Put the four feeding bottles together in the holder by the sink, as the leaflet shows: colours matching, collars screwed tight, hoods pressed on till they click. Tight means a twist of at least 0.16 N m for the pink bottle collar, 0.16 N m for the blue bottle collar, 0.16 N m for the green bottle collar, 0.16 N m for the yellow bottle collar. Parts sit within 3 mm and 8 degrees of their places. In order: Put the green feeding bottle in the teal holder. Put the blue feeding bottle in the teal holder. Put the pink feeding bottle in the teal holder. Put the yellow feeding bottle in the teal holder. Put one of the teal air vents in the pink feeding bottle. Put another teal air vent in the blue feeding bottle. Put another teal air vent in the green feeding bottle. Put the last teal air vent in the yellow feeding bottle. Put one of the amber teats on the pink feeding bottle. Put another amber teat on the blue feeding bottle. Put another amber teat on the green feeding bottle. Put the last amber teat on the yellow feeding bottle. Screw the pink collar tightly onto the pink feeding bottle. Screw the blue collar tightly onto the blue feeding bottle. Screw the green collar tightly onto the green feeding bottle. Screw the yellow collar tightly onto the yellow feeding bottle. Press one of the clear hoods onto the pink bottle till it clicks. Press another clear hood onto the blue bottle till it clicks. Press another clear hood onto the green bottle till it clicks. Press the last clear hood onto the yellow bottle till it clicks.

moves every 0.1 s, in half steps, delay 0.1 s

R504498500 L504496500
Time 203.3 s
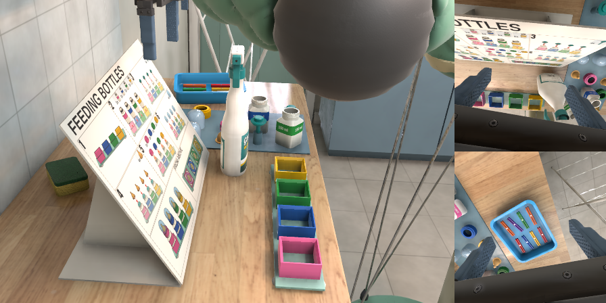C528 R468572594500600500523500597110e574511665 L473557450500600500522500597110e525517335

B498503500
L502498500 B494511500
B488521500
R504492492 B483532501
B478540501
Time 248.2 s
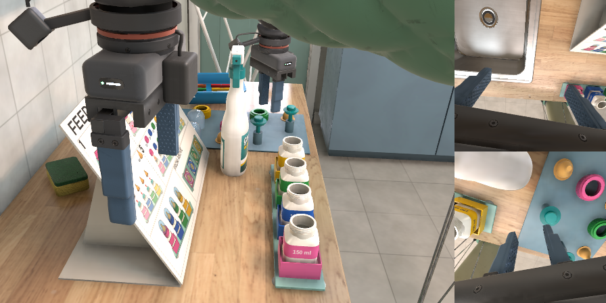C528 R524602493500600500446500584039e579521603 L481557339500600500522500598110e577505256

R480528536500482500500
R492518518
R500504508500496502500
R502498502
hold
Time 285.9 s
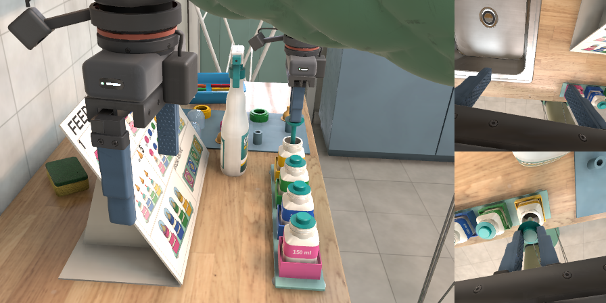C528 R535595455500600501508499600021e554518578 L481557339500600500522500598110e577505256

R504542502
R502530502
R504518502
R504510500
R502502502500500500515
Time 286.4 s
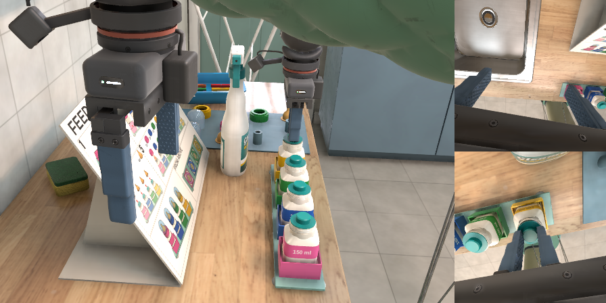C528 R536603455500600500508500600021e554523577 L481557339500600500522500598110e577505256

R502498502
hold
hold
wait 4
R504498504
hold
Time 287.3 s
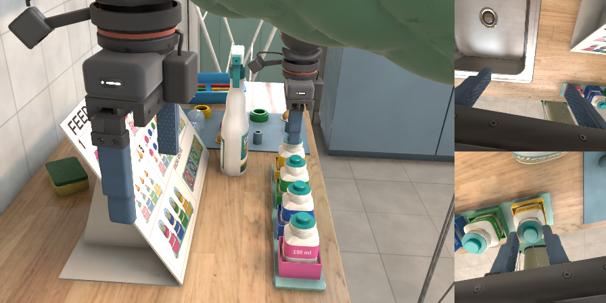C528 R536603455500600500508500600036e555523577 L481557339500600500522500598110e577505256

hold
hold
R504474512500504500500
R506450526500510500508
R506450548500520500500
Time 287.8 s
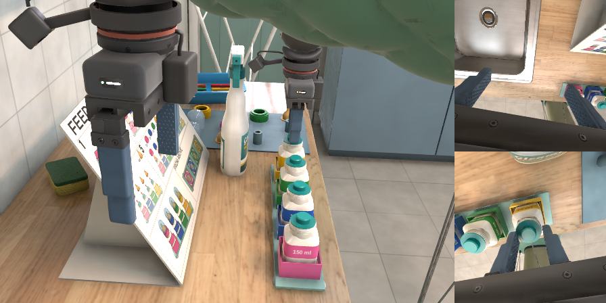C528 R536598458500600500511500599044e556520580 L481557339500600500522500598110e577505256

R508462566500530500500e540474554
R508474570498536502500
R508484566500538500500
R506492562500538500500
R502494556500538500500
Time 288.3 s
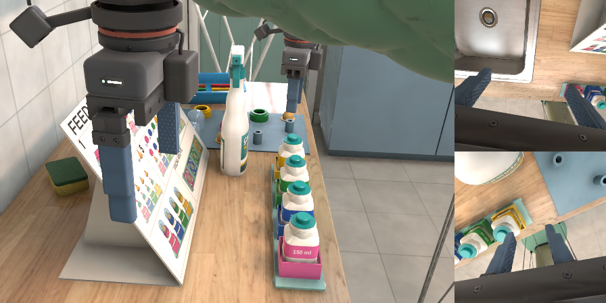C528 R537592474500600500539500592044e570516595 L482557340500600500522500598110e577505256

R502496552500538500500
R500498552500538500500
R498498552500538500500
R496500550500538500500
R494502550500538500500
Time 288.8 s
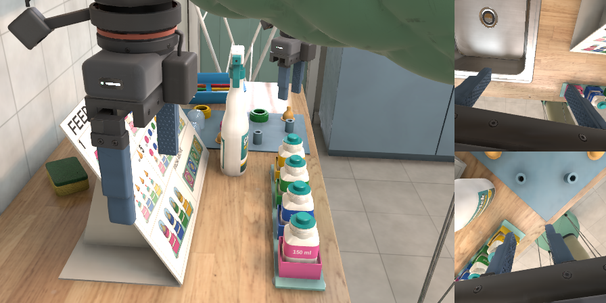C528 R536592489500600500572500570044e582517605 L481557339500600500522500598110e577505256

R490502548500536500500e528498520
R488502548500538500500e526496518
R486504544500538500500
R486506544500538500500
R484506544500538500500
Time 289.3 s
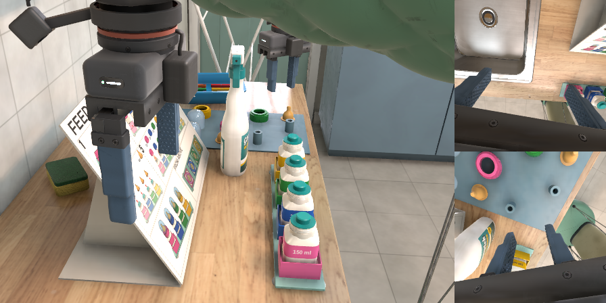C528 R532594501500600500591500541044e591516611 L481557339500600500522500598110e577505256

R482508546500538500500
R480508544500536500500
R478510542502536502500
R474510544502538502500
R470512540500538500500
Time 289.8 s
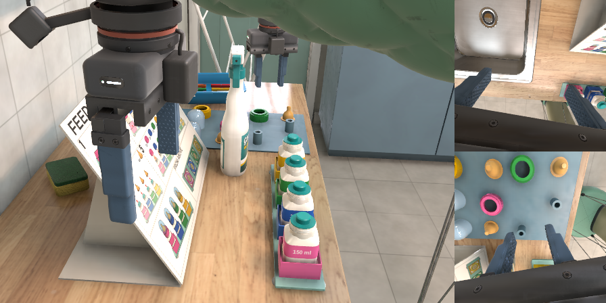C528 R527596511500600500599500510044e597518615 L481557339500600500522500598110e577505256

R464514534500538500500e494506496
R454516520500538500500e476508486
R446514500500536502500
R446512470500536502500
R446512446500536500500
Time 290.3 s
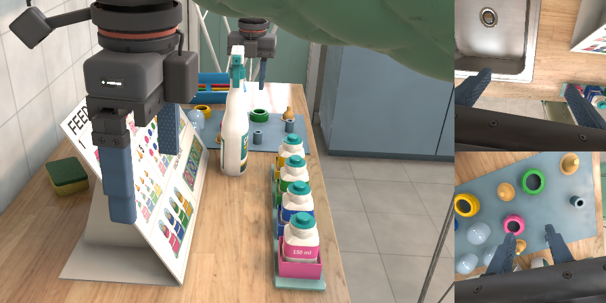C528 R514601516500600500597500475044e591521611 L481557339500600500522500598110e577505256

R448520428500524500500
R454530426500510502500
R468542446
R484544472e464522464
R496530490e480516478
